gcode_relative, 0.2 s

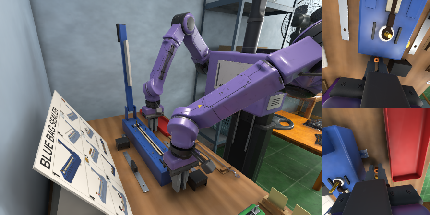R 467 -144 829, -1 0 -100, -100 -1 1, 13. L 547 199 827, -1 0 -100, -100 -1 1, 13. Base. Camera 788 493 1231, -46 -81 -37, -87 49 3

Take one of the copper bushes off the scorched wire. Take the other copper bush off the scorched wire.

T1 G91 G1 X-0.3 Y0.1 Z-7.4 A0.0 B0.0 C0.0 S0.0
T2 G91 G1 X-0.2 Y-0.5 Z-6.9 A0.0 B0.0 C0.0 S0.0
